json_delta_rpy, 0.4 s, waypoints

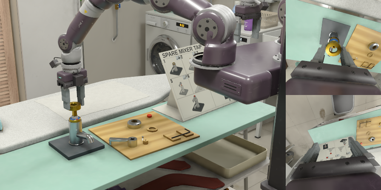R 309 -229 1220, 0 0 -100, 0 100 0, 94. L 507 413 1031, -1 0 -100, 11 -99 0, 48. Base. Camera -834 1079 1621, 76 -55 -35, -58 -81 0

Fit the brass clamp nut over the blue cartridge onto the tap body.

{"right": {"position": {"x": 0.1, "y": 0.0, "z": 0.0}}, "left": {"position": {"x": -0.5, "y": -1.2, "z": -3.0}, "grip": 0.41}, "base": {"forward": 0.1, "left": -0.1, "turn_left": 0.0}}
